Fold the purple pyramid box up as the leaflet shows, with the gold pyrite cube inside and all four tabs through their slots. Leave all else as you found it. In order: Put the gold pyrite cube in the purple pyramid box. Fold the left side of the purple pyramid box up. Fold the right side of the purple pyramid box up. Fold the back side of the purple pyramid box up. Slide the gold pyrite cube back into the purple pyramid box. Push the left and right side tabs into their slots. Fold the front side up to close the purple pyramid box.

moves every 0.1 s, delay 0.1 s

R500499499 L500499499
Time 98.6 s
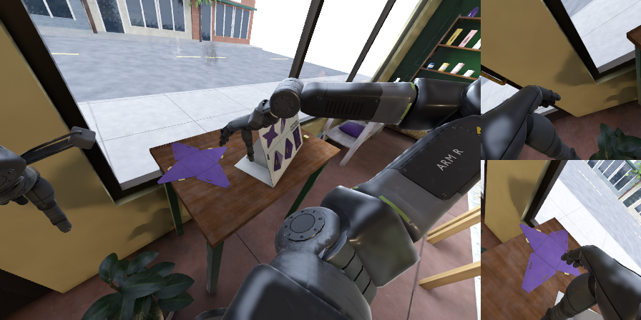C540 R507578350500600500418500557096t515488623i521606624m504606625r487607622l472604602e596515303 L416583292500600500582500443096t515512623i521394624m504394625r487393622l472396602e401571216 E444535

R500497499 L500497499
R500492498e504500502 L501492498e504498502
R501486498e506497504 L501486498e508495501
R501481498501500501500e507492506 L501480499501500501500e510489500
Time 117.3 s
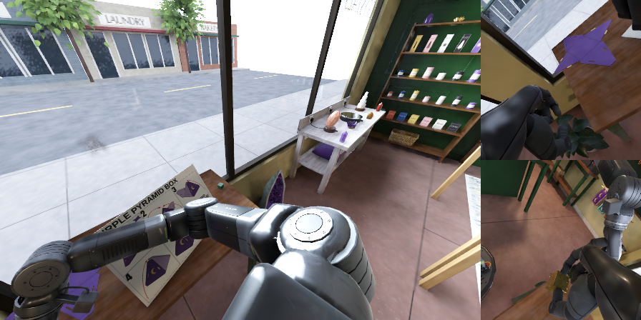C535 R406635256500600500472500404014t518526607i518565609m507546562r490543556l478542551e475601319 L369647226500600500569500427008t517470606i518437608m506456574r490460566l478461560e406588133 E446535

E597537
E624547
E642554
E649556
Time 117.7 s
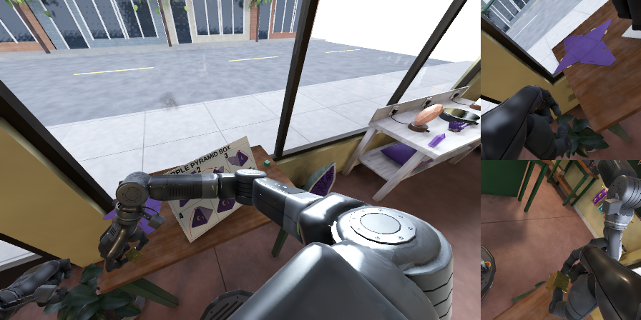C544 R426632292500600500435500424014t518526607i518565609m507546562r490543556l478542551e515597322 L381643280500600500533500406008t517470606i518437608m506456574r490460566l478461560e376584180 E469544

E645555
E629549
E603539
E569526
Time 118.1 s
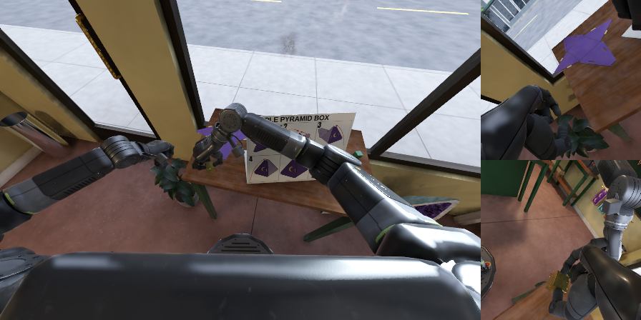C558 R477626325500600500403500474014t518526607i518565609m507546562r490543556l478542551e567592299 L433638341500600500474500404008t517470606i518437608m506456574r490460566l478461560e372579262 E504557

hold
hold
hold
hold
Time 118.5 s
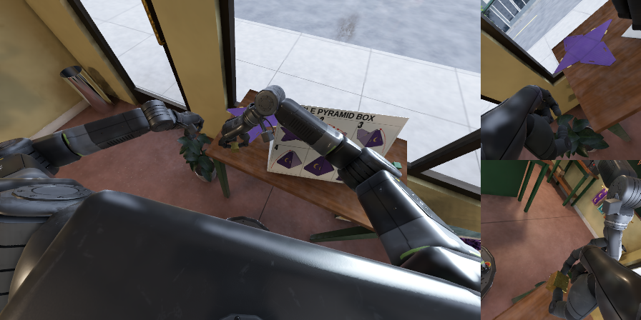C561 R494625328500600500400500492014t518526607i518565609m507546562r490543556l478542551e578591287 L454637352500600500457500410008t517470606i518437608m506456574r490460566l478461560e380577285 E514561

hold
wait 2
Re504492503
Re510481507
R501498499e512473510
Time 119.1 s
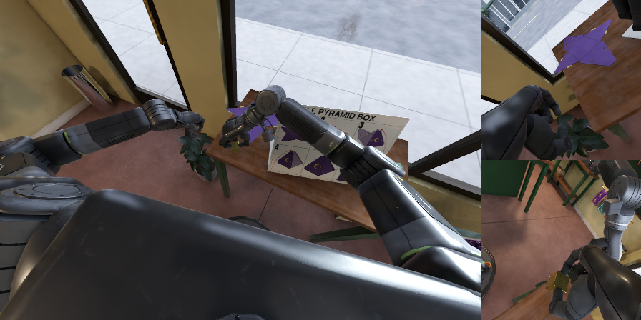C562 R495625328500600500400500492014t518526607i518565609m507546562r490543556l478542551e579590287 L454637352500600500457500410008t517470606i518437608m506456574r490460566l478461560e380577285 E515561

Re511470511
Re509470510
Re507468510
Re505469509
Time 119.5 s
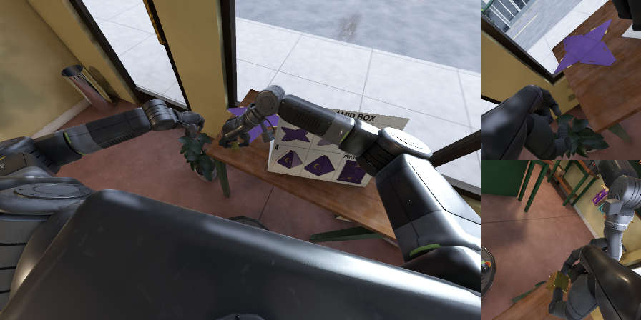C562 R494625328500600500400500492014t518526607i518565609m507546562r490543556l478542551e584578292 L454637352500600500457500410008t517470606i518437608m506456574r490460566l478461560e380577285 E515561

Re501477507
hold
hold
hold
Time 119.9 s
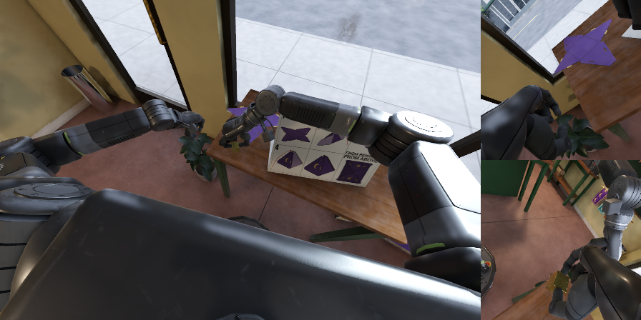C562 R495625328500600500400500492014t518526607i518565609m507546562r490543556l478542551e585568294 L454637352500600500457500410008t517470606i518437608m506456574r490460566l478461560e380577285 E515561

hold
B503499500
B510498501
B519496503
L502500502500500500500 B528493504
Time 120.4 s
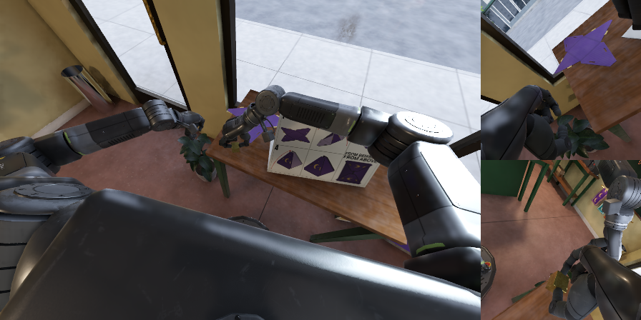C561 R495625329500600501400500492014t518526607i518565609m507546562r490543556l478542551e586569296 L454636353500600500457500410008t517470606i518437608m506456574r490460566l478461560e381577286 E515561

B537491505
B545490506
B550488507
B555487507
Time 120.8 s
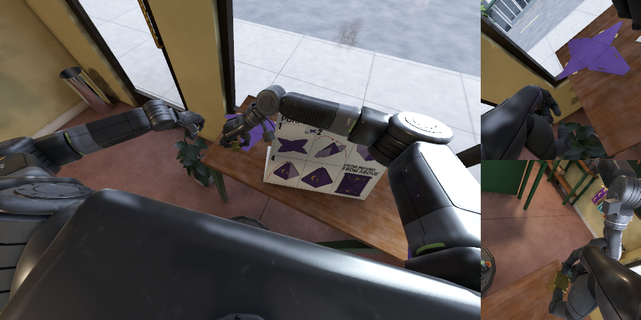C561 R495625329500600501400500492014t518526607i518565609m507546562r490543556l478542551e585569295 L454637353500600500457500410008t517470606i518437608m506456574r490460566l478461560e380577286 E515561

B559486508
B560486508
B562486509
B561486508
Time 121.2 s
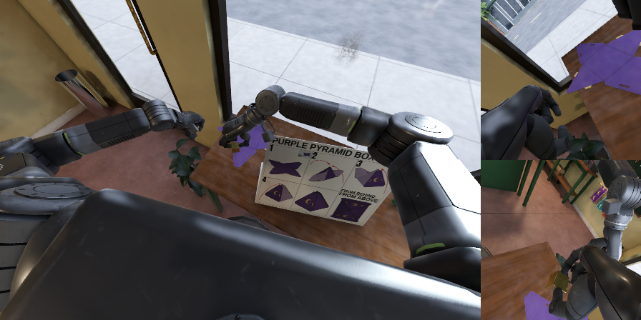C561 R495625329500600501400500492014t518526607i518565609m507546562r490543556l478542551e585569295 L454637352500600500457500410008t517470606i518437608m506456574r490460566l478461560e380577285 E515561

B558486508
B555487507
B550489507
B544490506
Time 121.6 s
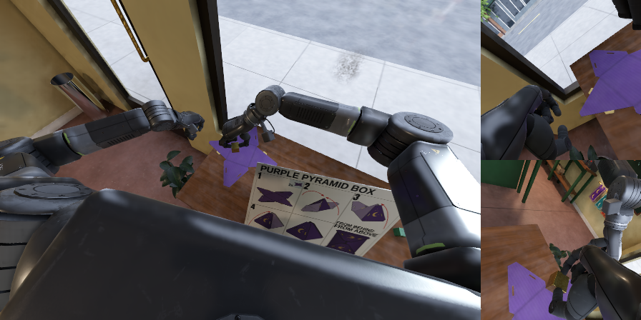C562 R494625328500600500400500492014t518526607i518565609m507546562r490543556l478542551e585568294 L454637352500600500457500410008t517470606i518437608m506456574r490460566l478461560e379577284 E515561

B537491505
B529493504
B520495503
B510498502
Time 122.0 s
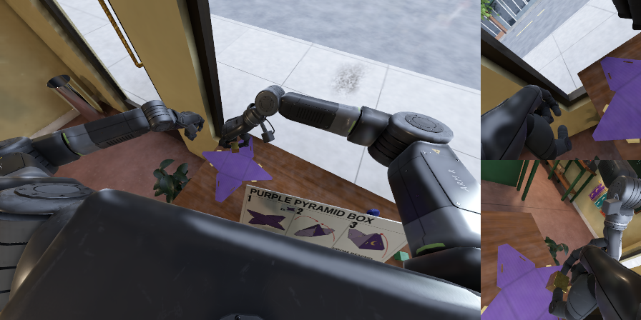C562 R494625328500600500400500492014t518526607i518565609m507546562r490543556l478542551e584568293 L454637351500600500457500410008t517470606i518437608m506456574r490460566l478461560e379577283 E515561

hold
hold
hold
hold
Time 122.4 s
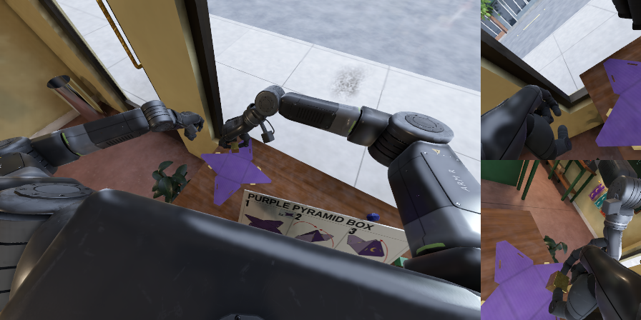C562 R494625328500600501400500492014t518526607i518565609m507546562r490543556l478542551e585568294 L454637352500600500457500410008t517470606i518437608m506456574r490460566l478461560e379577284 E515561

hold
hold
hold
hold
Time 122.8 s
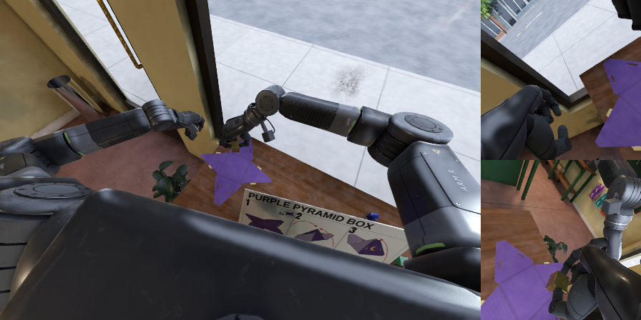C562 R495625328500600500400500492014t518526607i518565609m507546562r490543556l478542551e585569294 L454637352500600500457500410008t517470606i518437608m506456574r490460566l478461560e380577285 E515561

hold
hold
R500515498500495500500
R500532498500490500500
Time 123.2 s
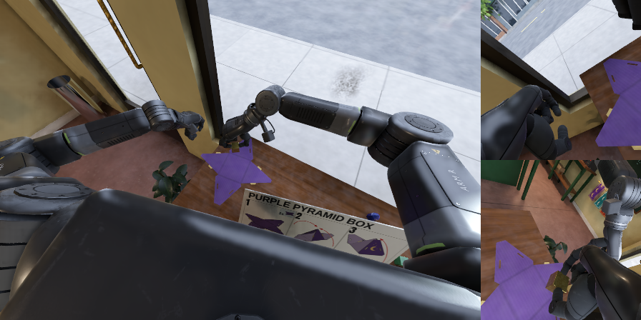C562 R495625328500600500400500492014t518526607i518565609m507546562r490543556l478542551e585569294 L454637352500600500457500410008t517470606i518437608m506456574r490460566l478461560e380577285 E515561

R499539497500488500500
R499538498500488500500
R499537497500488500500
R499537497500488500500e479518498
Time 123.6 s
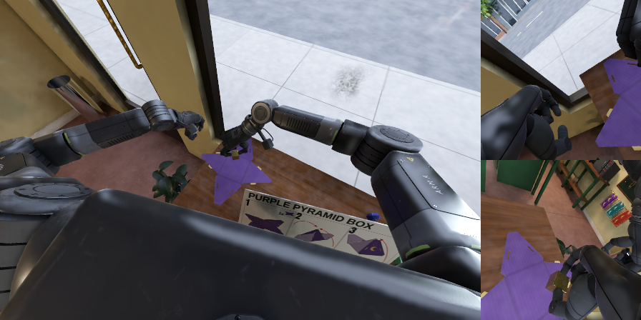C562 R494640328500600500403500476014t518526607i518565609m507546562r490543556l478542551e579578293 L454637352500600500457500410008t517470606i518437608m506456574r490460566l478461560e380577285 E515561

R499537497501488500500e478517498
R499535497501489500500e477517497
R500527497500493500500e482513497
R501515499
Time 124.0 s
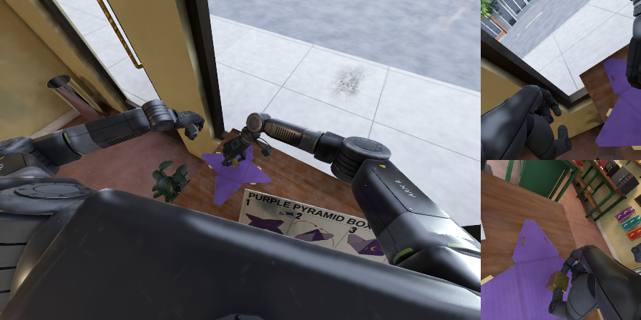C562 R493657327500600500409500459014t518526607i518565609m507546562r490543556l478542551e570586292 L454637352500600500457500410008t517470606i518437608m506456574r490460566l478461560e380577285 E515561

R501507500
R501504499
hold
hold
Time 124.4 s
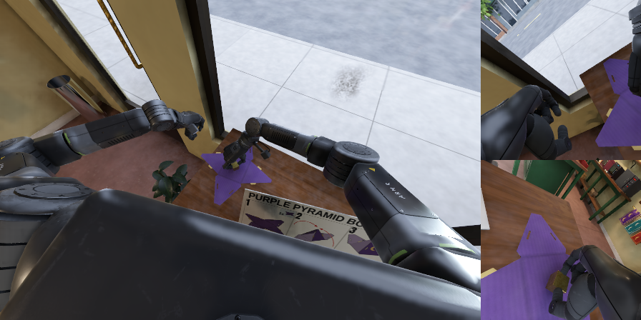C562 R493662327500600500410500457014t518526607i518565609m507546562r490543556l478542551e567589291 L454637352500600500457500410008t517470606i518437608m506456574r490460566l478461560e380577285 E515561

R500501499t500503499i501493497
Rt500501499i500498499
Rt500499500i500501500
R501497499t500499500i500502500
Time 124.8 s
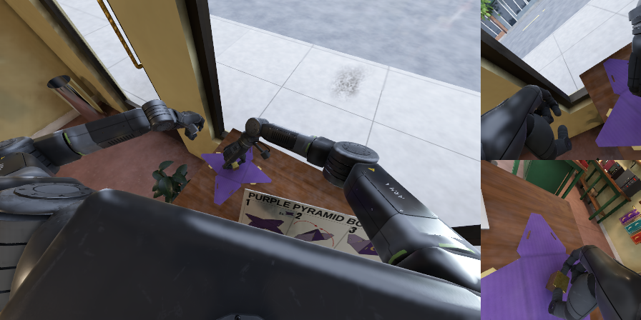C562 R493662327500600500409500458014t518526607i518565608m507546562r490543556l478542551e567589291 L454637352500600500457500410008t517470606i518437608m506456574r490460566l478461560e380577285 E515561

R501488499t500498500i500502500
R501481499t500497500i500502500
R501485499t499494500i499507500m500499502r500499501l500499501
Rt499497500i499506500m500498506r500499502
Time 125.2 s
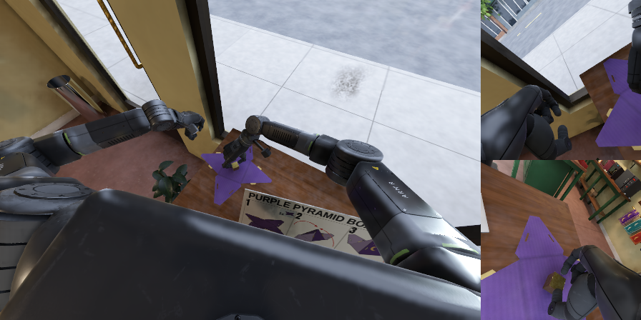C562 R493658327500600500409500458017t518524607i518567608m507546562r490543556l478542551e569587292 L454637352500600500457500410008t517470606i518437608m506456574r490460566l478461560e380577285 E515561

Rt499499499i499504499m500498507r500498506l501498505
R500499499m500499507r500499504l501499504
Rm499500506l500500505
Rr500498503l500499504
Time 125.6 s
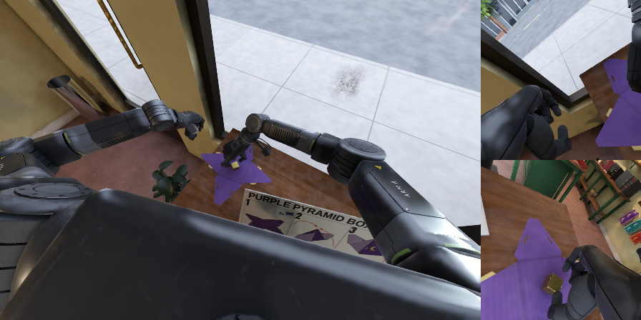C562 R493657327500600500409500458022t517521607i517573608m507543569r490541560l478540555e569587292 L454637352500600500457500410008t517470606i518437608m506456574r490460566l478461560e380577285 E515561

Rm500500503r500498503l501499504
R501498498r500499503
Rr500500502
hold
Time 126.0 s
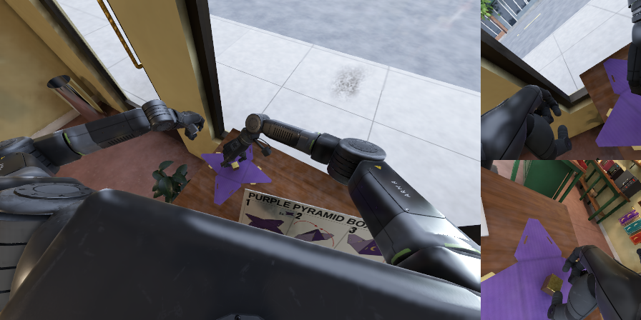C562 R493657327500600500409500458022t517521606i517573608m506543574r490539564l479539559e569587292 L454637352500600500457500410008t517470606i518437608m506456574r490460566l478461560e380577285 E515561

Rr500501502
hold
R506498497500496500500t500505500i500495500 L500503498
R515497493500489500500 L500511495
R523497490500484500500i500495500 L500517493500499500500
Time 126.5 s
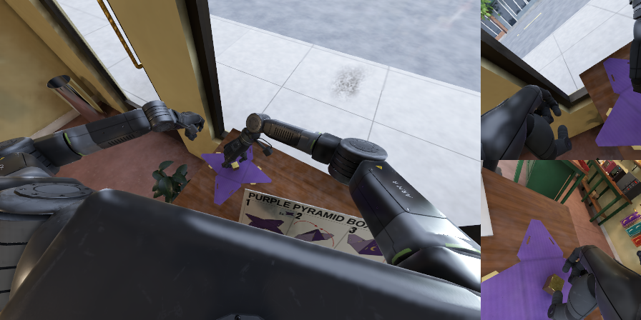C562 R495656326500600500411500454019t517523606i517570608m507543574r490540566l479539560e570586292 L454638352500600500457500410008t517470606i518437608m506456574r490460566l478461560e380577285 E515561

R526498488500482500500i501495500 L499518493501499500500
R528498487500481500500i501495500e511495500 L499519493501499500500
R529499487500482500500t500502500e513494499 L499519493501499500500
R530499487500482500500t501503500e514495498 L499518493
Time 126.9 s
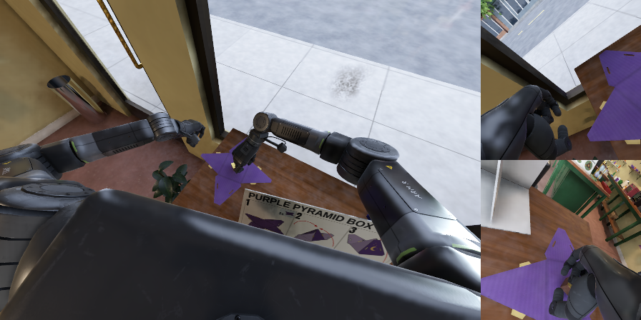C562 R506656322500600500427500432012t517526606i518564608m507543574r490540566l479539560e575585291 L453647349500600500458500409008t517470606i518437608m506456574r490460566l478461560e380580283 E515561

R532499486500482500500e515496497 L499518492500499500500
R534501485499483500500t500502499i500497499r500500499e517497495 L499519492500498500500
R535505484499485500500t500501500i499500500r500499500e518499493 L499519493
R537511483499486500500t500501499i500499499r500500499e519501491 L499519493501499500500
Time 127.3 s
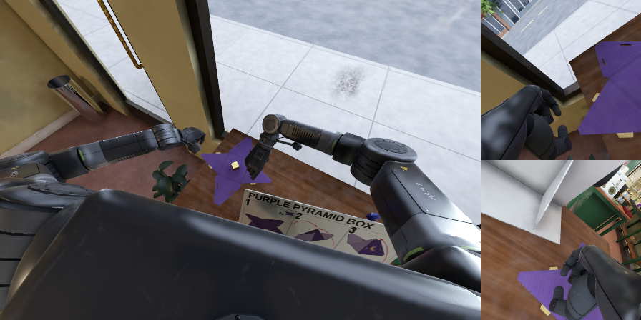C562 R520656316499600500447500415008t517529606i518562607m507543574r490540566l479539560e582583290 L453655347500600500460501408008t517470606i518437608m506456574r490460566l478461560e381583281 E515561

R539516482499487500500t500501501i500502501r500500501e519503489 L499518493501499500500
R532519485499491500500e513505491 L499518494
R516518492499496500500 L499517497
R503515498 L500514499
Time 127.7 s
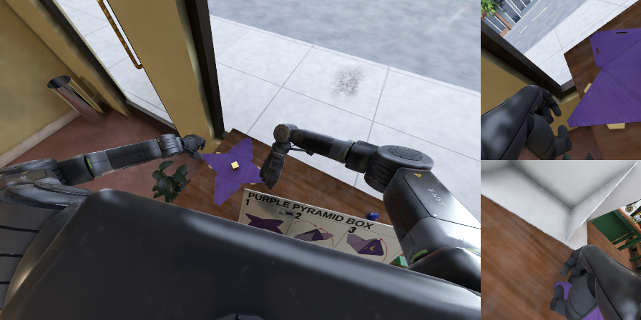C561 R534664310499600499461499408008t517530607i518563608m507543574r490540566l479539560e589585286 L452664345500600501461501408008t517470606i518437608m506456574r490460566l478461560e382587279 E515561

R499510500 L500510499
R500506500 L501507499
R501504499 L501504499
R501504498 L501502499
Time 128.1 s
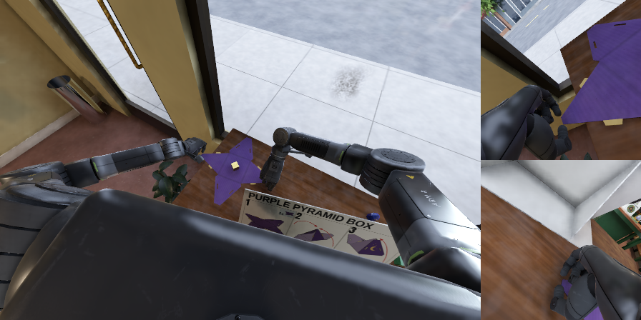C561 R534668310499600498461498408008t517531606i518564608m507543574r490540566l479539560e588587285 L452668345500600501461501408008t517470606i518437608m506456574r490460566l478461560e383590278 E515561

hold
R501504499
Ri499500501
hold
Rt500499501
hold
Rt501499501 L501498500
hold
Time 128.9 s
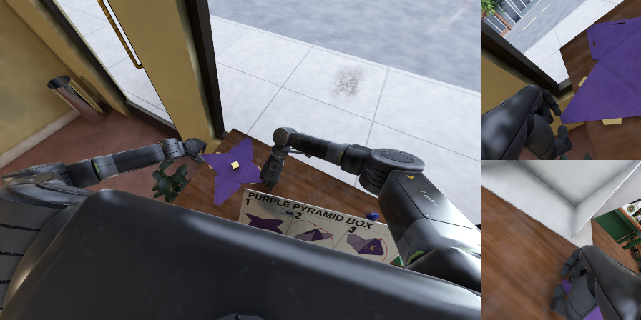C561 R534668310499600499461498408007t517531606i518563607m507543574r490540566l479539560e588587286 L452669345500600501461501408008t517470606i518437608m506456574r490460566l478461560e384591278 E515561

hold
L501499500
hold
Ri499500502 L502499500
R498502500 L505498498
R495501501t501499502 L508497497500499500500
R493501502 L509498496
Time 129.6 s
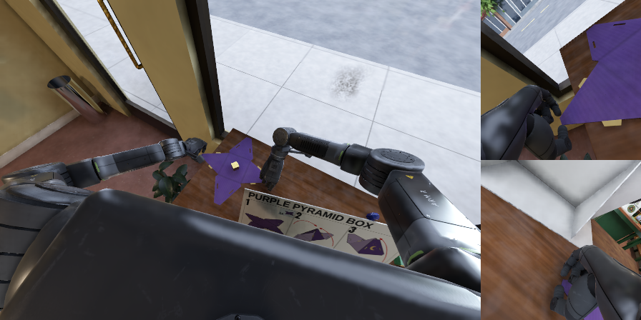C561 R534668310499600498461498408007t518530606i518563607m507543574r490540566l479539560e587587286 L453668345500600501461501408008t517470606i518437608m506456574r490460566l478461560e384591278 E515561

R493501503 L508499497
R494502502i499502502 L506499497
Rt498498501 L505499498
R500501501t497499501 L507500499
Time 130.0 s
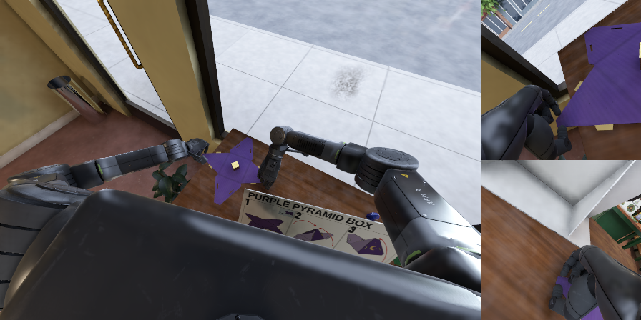C561 R531668311500600498461498408008t520530607i518563608m507543574r490540566l479539560e585588287 L455668344500600501462501408009t517470606i518436608m506456574r490460566l478461560e385593278 E515561

R504501502i499501501 L510500500
R510501504t496500500 L515499502t502499500i500502500
R517502505 L520498503
R522502506501500500500t497501499i500498500 L524498504t503499500
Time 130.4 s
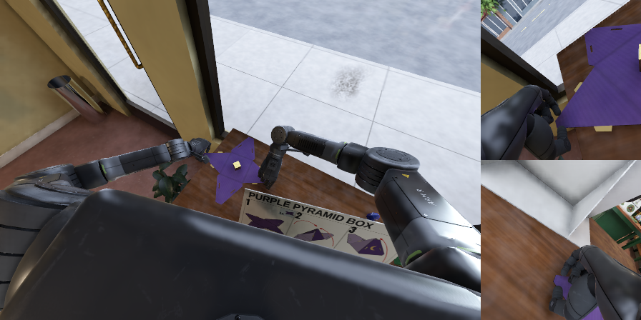C561 R533667312499600498461498408011t518529608i517566609m507543574r490540566l479539560e586587286 L458668344500600501462502408009t516470607i518436608m506456574r490460566l478461560e387595279 E515561

R524502506t498502499 L525498504
R522502506i500497500 L524499504
R520502505t500504498i500497498r500500499 L522499504t503498499
R515501504t501506497i501494497m500500498r500500498l500500498 L517499502t504497499
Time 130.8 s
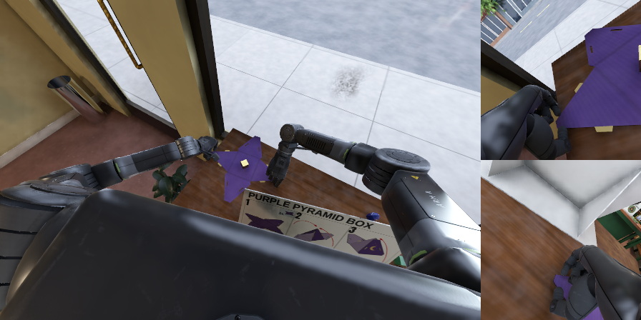C561 R542667314499600499461499408012t517528607i517566609m507543574r490540566l479539560e590587285 L467667346500600501462501408010t516471607i518436608m506456574r490460566l478461560e393600282 E515561

R510501502t501509496i501492496m500500497r500500497l500500497 L511499501i500502499
Rt501512495i502488495m500500497r500500497l501500497 L506499500
Rt501514495i502487495m500500497r500500497l501501497
R501499500t501514494i502487494m500500497r500500497 L503498498500500499500t503497498
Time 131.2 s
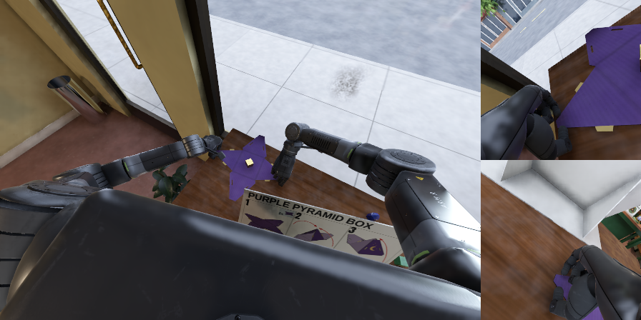C561 R546667315499600499461499408012t517528607i517566608m507543571r490540564l479539557e591586284 L471667348500600501462501408009t517471607i518436608m506456574r490460566l478461560e396602283 E515561

R501497500m500500497r500500497l500500498 L503496498
R500495500500500501500m500500497r500500497l500500498e502495502 L503494498
R499493500 L502493498500500499500t503496498
R499494500501500501500i502487494m500500497r500501497l500501498
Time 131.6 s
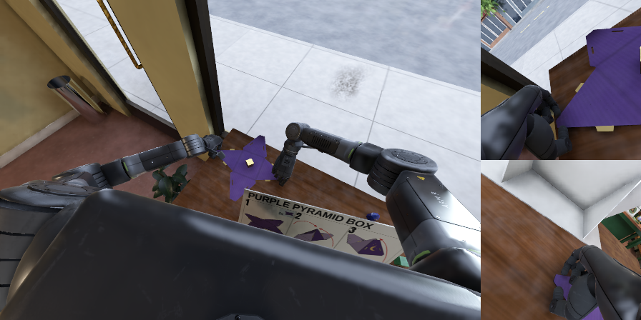C562 R546667315499600499461499408011t517528607i517566608m507543568r490540560l479540554e592585284 L471666348501600502462502408009t518470607i518436608m506456574r490460566l478461560e396602283 E515561

hold
hold
Rt501513495i502488495m500501498r499501499l500501499 Lt502496498
L503498498
R499494499500501501500 L505494497499501499500
